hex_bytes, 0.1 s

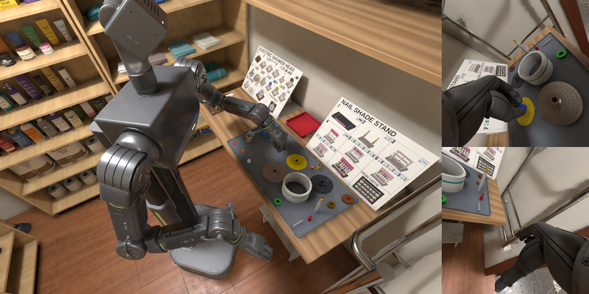R 27 787 221, 0 100 0, 96 0 -27, 81, tips 13 -10 103, 18 89 104, 3 90 105, -11 90 102, -24 88 86. L 180 781 642, 12 98 13, -75 1 66, 7, tips 13 -29 105, 20 -49 105, 5 -49 106, -8 -36 48, -18 -34 44. Base. Camera 925, -8 75 65, 99 11 0

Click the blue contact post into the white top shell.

8008008008008008000008008008008008008008008008008008008008008008006F490E8327D480570EFFF800800800800800800800800800800800800800800800800800800
